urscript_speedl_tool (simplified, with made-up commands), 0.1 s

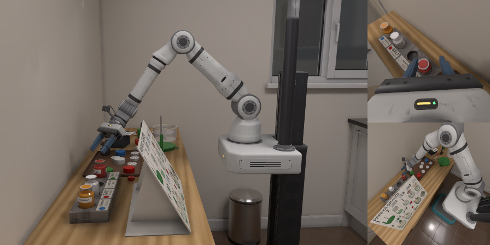R -344 368 1301, -45 64 -63, -81 1 59, 55. Base. Camera 513, 0 19 98, 100 -1 0

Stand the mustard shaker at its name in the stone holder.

speedl(in_tool([-0.093, 0.177, -0.123, -0.50, 0.09, 0.36]), a=5)
rq_move(127)
set_base([0.000, 0.000, 0.00])
